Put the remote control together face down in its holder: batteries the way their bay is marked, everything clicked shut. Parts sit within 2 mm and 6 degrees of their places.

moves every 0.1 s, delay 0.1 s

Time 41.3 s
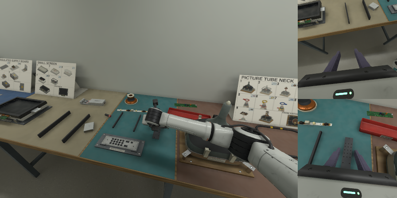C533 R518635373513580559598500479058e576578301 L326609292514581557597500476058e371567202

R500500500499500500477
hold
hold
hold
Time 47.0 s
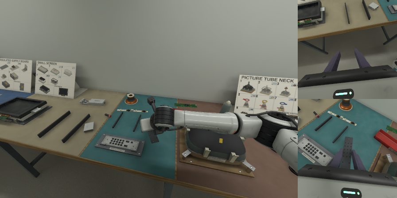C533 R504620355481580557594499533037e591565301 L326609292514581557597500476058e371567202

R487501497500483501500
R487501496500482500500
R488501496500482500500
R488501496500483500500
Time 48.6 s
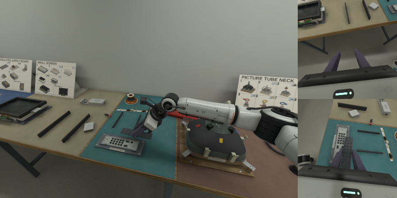C533 R484621348442580513523500597037e590562302 L326609292514581557597500476058e371567202

R500500500
hold
R498500500
R488502498
R476505495500499500500
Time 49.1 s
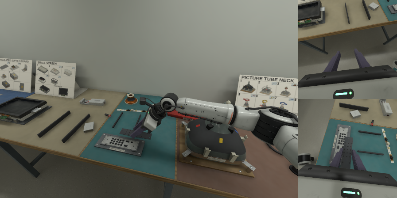C533 R482621347441580513522500597037e588563303 L326609292514581557597500476058e371567202

R464508492501499500500
R457510490
R465514492
R479516495
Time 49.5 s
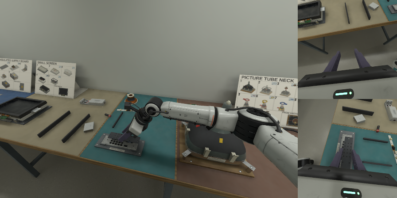C533 R466626344442580513521500598037e574565305 L326609292514581557597500476058e371567202

R491513498500500501500
R498509500
R500506500
R500503500
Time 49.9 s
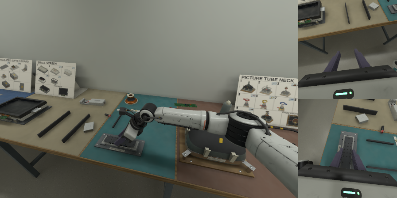C533 R464631343441580513521500598037e572568305 L326609292514581557597500476058e371567202

hold
hold
R500500500500500500511
hold
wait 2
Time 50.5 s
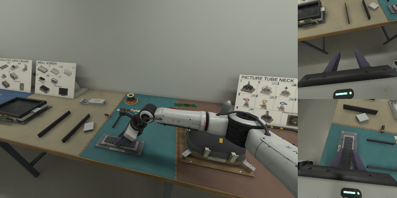C533 R464631343441580513521500598048e572568305 L326609292514581557597500476058e371567202

hold
hold
R503488500
R508475501500500500487
R517467509500502500500
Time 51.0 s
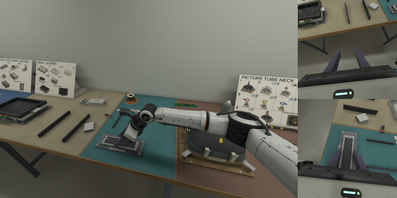C533 R464627343441579513521500598048e574565305 L326609292514581557597500476058e371567202

R525465518500503500500e520479501
R530467527500504500500
R533472532500505500500
R535475533499506500500
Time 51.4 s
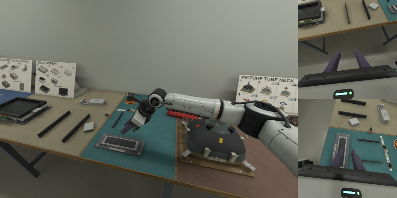C533 R476612352442579517526499596035e583558305 L326609292514581557597500476058e371567202

R535475534499506499500
R535475534500506499500
R535476534500506500500
R535476534500506500500
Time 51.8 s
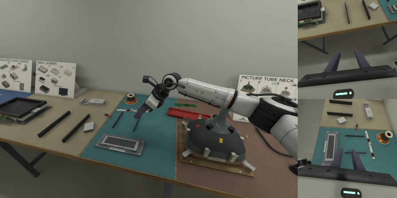C533 R490603366444580521534500594035e586554305 L326609292514581557597500476058e371567202

R535475534500506500500
R534475534501506500500
R535476534501506499500
R535476534500506499500
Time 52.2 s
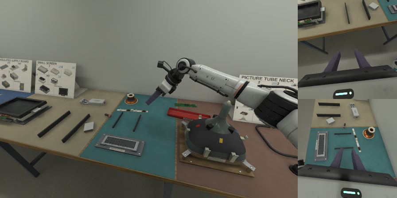C533 R507590383446580526543500590035e587548305 L326609292514581557597500476058e371567202

R535476533500506500500
R538478531500506500500
R542480530500507499500
R545485526500508499500
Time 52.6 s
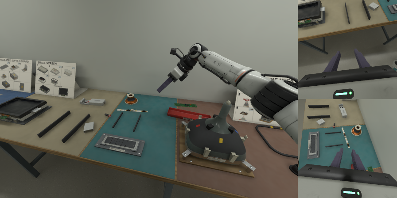C533 R524580397448580530551501586035e580540307 L326609292514581557597500476058e371567202

R549491521501508499500
R553499514501509499500
R554505507500509500500
R553512500500508500500
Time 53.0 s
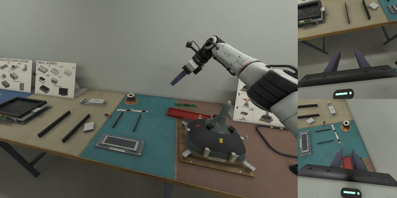C533 R546577405453580537562500579035e583538306 L326609292514581557597500476058e371567202

R550517493500507499500
R548522487500507499500
R546524484500507500500
R545526482499506500500
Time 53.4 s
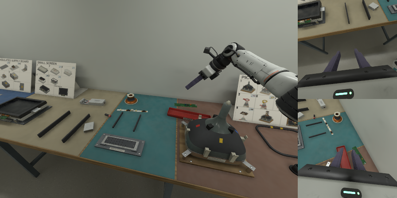C533 R569585401458580542570499571035e604545297 L326609292514581557597500476058e371567202

R543526480499506500500
R542526480500506500500
R543526481500506500500
R543526481500506500500
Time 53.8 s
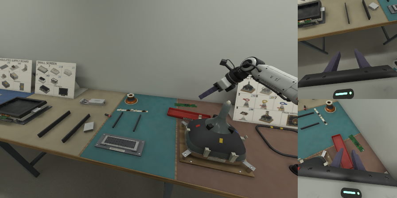C533 R588597392462581546577499564035e619551285 L326609292514581557597500476058e371567202

R543527480499506500500
R544527480499506500500
R543526481500506500500
R543526481500506500500
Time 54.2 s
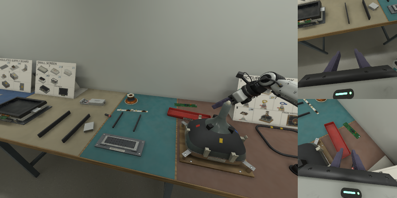C533 R608609383467581549583500556035e628554274 L326609292514581557597500476058e371567202

R542525481500505500500
R535521485500505500500
R524515489
R512508494499502500500
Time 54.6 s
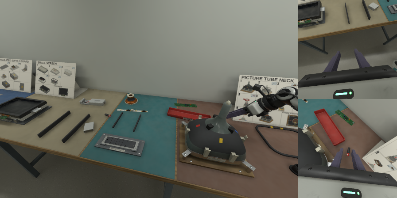C533 R624619376471581551587500550035e632555267 L326609292514581557597500476058e371567202

R504502499
hold
hold
R496509504500499500500
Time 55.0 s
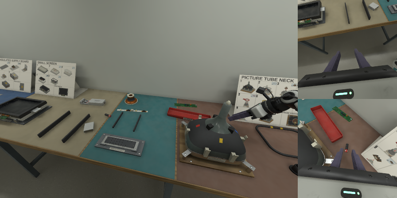C533 R626620375471581551587500549035e632556267 L326609292514581557597500476058e371567202

R492518510
R490526515500499499500
R490528517500499499500e483512521
R491523514e485509519
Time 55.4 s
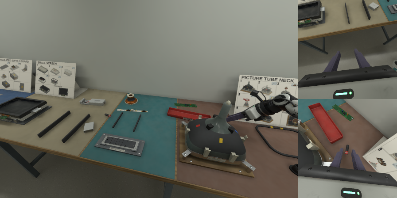C533 R623629380471581550586500550035e626560275 L326609292514581557597500476058e371567202

R494515510
R497508505
hold
hold
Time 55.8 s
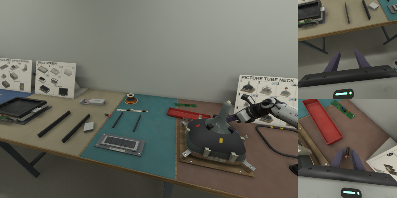C533 R620635384471581550586500551035e623562279 L326609292514581557597500476058e371567202

R501499500500500500472
hold
hold
R499500500
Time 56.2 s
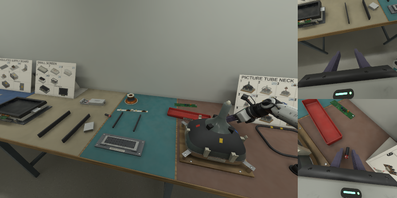C533 R621634384471581551586500550035e623562279 L326609292514581557597500476058e371567202

hold
hold
hold
hold
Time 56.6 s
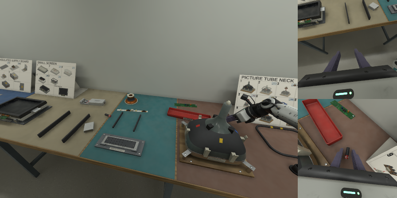C533 R621634384471581551586500551035e623562279 L326609292514581557597500476058e371567202

hold
hold
hold
hold
R502490496 L497500489
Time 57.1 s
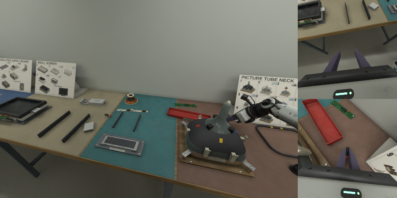C533 R621634384471581551586500551013e623562279 L326609292514581557597500476058e371567202

R505478491 L494500476
R508465487 L492500463
R508458486 L489500454
R506462489 L488500451
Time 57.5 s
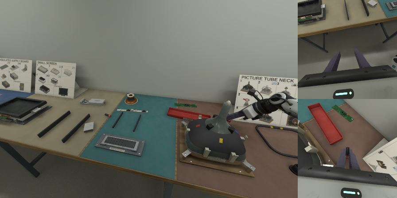C533 R624620379471581551586500550013e630556271 L322608276514581558597500476058e373571195

R503472494 L489501452
R500485499 L491501460
L493500471
L496500486
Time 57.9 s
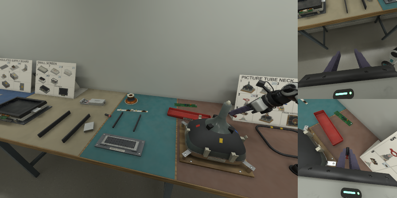C533 R624613377471581550586500551013e631553269 L318609259514580558597500476058e375573190

L499501496
hold
hold
B501500499
B505500491
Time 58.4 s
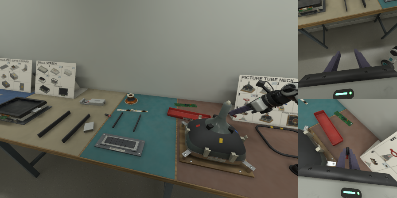C533 R624613377471581551586500551013e631553269 L318609258514581557597500476058e375573190

B513500477
R502500500 L500500502 B523499461
R502501500 L501500503 B531498447
B536498438
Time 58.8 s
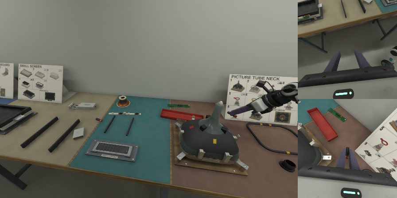C533 R625613377471581551586500550013e631553269 L318609258514581557597500476058e375573190

R501501500 B538498435
L500500501 B538498435
B535498440
B530498449
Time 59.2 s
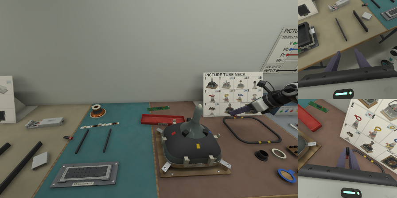C533 R625613377470581551586500550013e631553269 L318609258514581557597500476058e375573190

L500500498 B522499461
R499499499 B513500476
L499500497 B504500491
R498499500 B500500494
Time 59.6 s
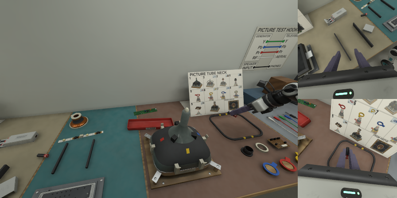C533 R625613377470581550586500551013e631553269 L318609258514581557597500476058e375573190

R499499501 B499500487
B500500476
R501500499 B500500467
R502500499 L500499501 B501500458
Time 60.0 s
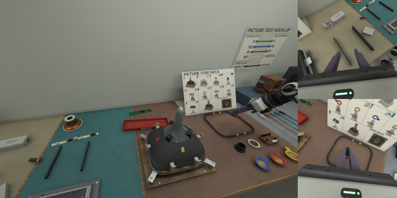C533 R624613377471581550586500550013e631553269 L318609258514581557597500476058e375573190

B501500450
L500500501 B501500443
R500500499 L501500501 B500500438
R501500499 B500500433
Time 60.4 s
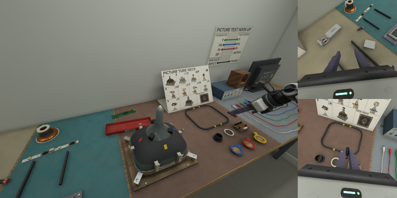C533 R625613377471581551586500550013e631553269 L318609258514581557597500476058e375573190

B500500428
R500500500 B501500424
B501500422
B501500422
